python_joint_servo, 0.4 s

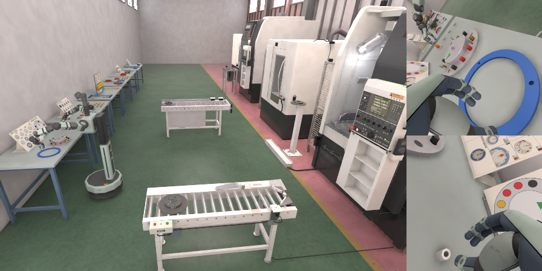R joints 114 41 6 56 -21 -43 -61, 604 -414 928, 0 1 -100, 77 64 0, 24, tips 13 21 104, 20 58 106, 6 58 106, -9 33 56. L joints 123 46 19 62 26 -75 -138, 502 405 968, -1 -1 -100, 0 100 -1, 41, tips 13 -12 104, 20 -66 105, 5 -67 105, -8 -34 56. Torso joints 738. Base. Camera -1120 3157 2307, -12 -91 -41, -99 12 1
right.servo_j([1.995, 0.710, 0.098, 0.983, -0.369, -0.744, -1.072])
right.gripper.move(0.024)
right.move_thumb(0.013, 0.021, 0.104)
right.move_index(0.020, 0.058, 0.106)
right.move_middle(0.006, 0.058, 0.106)
right.move_ring(-0.009, 0.033, 0.056)
left.servo_j([2.151, 0.804, 0.326, 1.076, 0.458, -1.311, -2.416])
left.gripper.move(0.041)
left.move_thumb(0.013, -0.012, 0.104)
left.move_index(0.020, -0.066, 0.105)
left.move_middle(0.005, -0.067, 0.105)
left.move_ring(-0.008, -0.034, 0.056)
torso.move(0.738)
base.move(0.000, 0.000, 0.000)

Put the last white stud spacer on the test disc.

right.servo_j([1.850, 0.713, 0.157, 0.914, -0.401, -0.705, -1.083])
right.gripper.move(0.031)
right.move_thumb(0.013, 0.018, 0.104)
right.move_index(0.020, 0.061, 0.106)
right.move_middle(0.006, 0.061, 0.106)
left.gripper.move(0.042)
left.move_middle(0.005, -0.066, 0.105)
left.move_ring(-0.008, -0.034, 0.055)
